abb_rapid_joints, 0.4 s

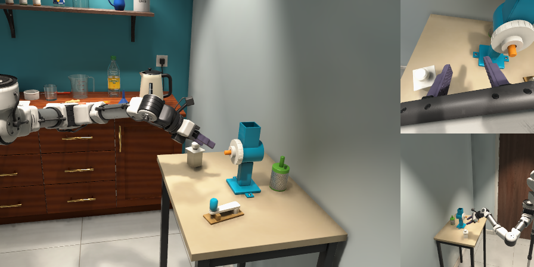R joints -57 73 80 122 -38 -71 110, 830 -48 968, 81 -15 -57, 0 -97 25, 60. Torso joints 611. Base. Camera 278 -954 1417, 47 80 -37, 87 -48 7
MoveAbsJ [-57.4,73.4,79.9,122.1,-38.2,-71.1,110.3], vmax, fine, tool0;
g_MoveTo 59.6;
Set_torso [611.4];
Set_base [0.0,0.0,0.0];

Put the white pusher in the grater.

MoveAbsJ [-54.7,84.6,75.2,107.4,-63.5,-85.1,121.8], vmax, fine, tool0;
Set_base [0.1,0.0,0.0];
